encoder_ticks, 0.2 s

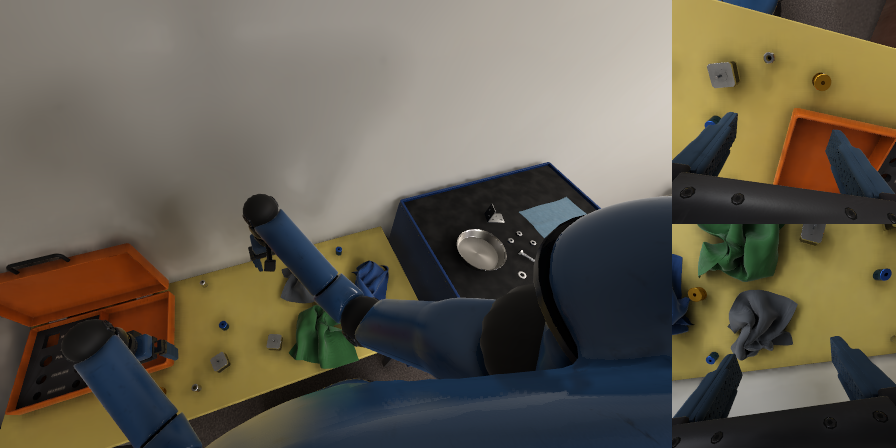R joints -27 23 91 0 -114 27, 512 -1 258, 0 0 -100, 0 100 0, 94. L joints 27 -2 110 0 -107 -27, 382 368 181, 0 0 -100, 0 100 0, 94. Torso joints 845. Base. Head -20 54. Camera 104 -26 961, 54 -20 -82, -34 -94 0
1745,2306,3084,2048,754,2351,94,2357,2021,3299,2049,825,1740,94,845,0,0,2048,1819,2667

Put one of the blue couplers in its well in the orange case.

1742,2304,3088,2047,752,2353,94,2361,2018,3301,2050,826,1737,94,845,14,-2,2023,1819,2667
